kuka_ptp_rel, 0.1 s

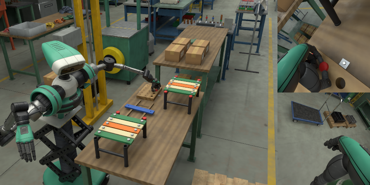R joints -31 62 91 119 64 -110 32, 286 -576 305, 0 1 -100, 70 -71 0, 96, tips 15 -12 123, 21 106 124, 4 106 125, -13 107 122, -28 104 102. L joints 68 85 -74 70 59 -52 65, 468 710 23, 1 -1 -100, -43 -90 0, 11, tips 17 -28 105, 18 -65 107, 7 -44 73, -10 -40 65, -22 -39 59. Torso joints 199. Base. Camera 1175 -1304 1179, -35 80 -48, 92 39 -2

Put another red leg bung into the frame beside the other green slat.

L: PTP_REL {A1 0.00, A2 -0.03, A3 -0.01, A4 -0.07, A5 0.03, A6 0.03, A7 -0.04}
L: GRIP(0.0)
L: SET_thumb({thumb_x 0.4, thumb_y -1.1, thumb_z 0.0})
L: SET_middle({middle_x 0.0, middle_y 0.0, middle_z -1.5})
L: SET_ring({ring_x 0.0, ring_y 0.0, ring_z -1.5})
L: SET_little({little_x 0.5, little_y -0.9, little_z -1.5})
